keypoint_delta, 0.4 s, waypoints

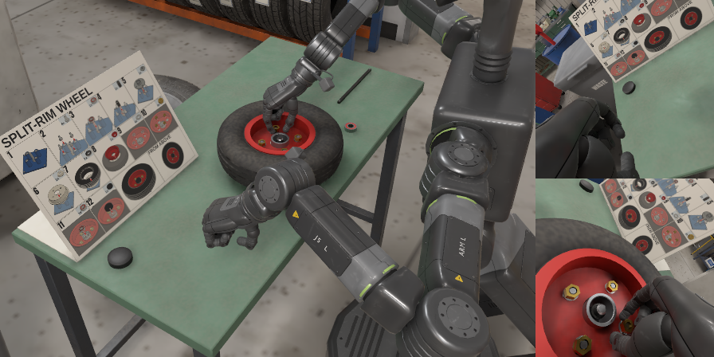R 29 857 1162, -1 100 0, -98 -1 -21, 8, tips 17 32 124, 16 65 126, 6 44 74, -10 40 66, -21 39 60. L -66 771 696, 0 100 0, 92 0 -39, 9, tips 18 -30 106, 18 -65 108, 6 -43 74, -10 -40 66, -22 -39 59. Base. Camera 940, 0 66 75, 100 0 0

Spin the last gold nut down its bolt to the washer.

R492501521497500498506500500t499499500i499496499m500500500r500500500l500500500 L501499501503501499495501502t500500500i500501500m500500500r500500499l500500499 B500500500
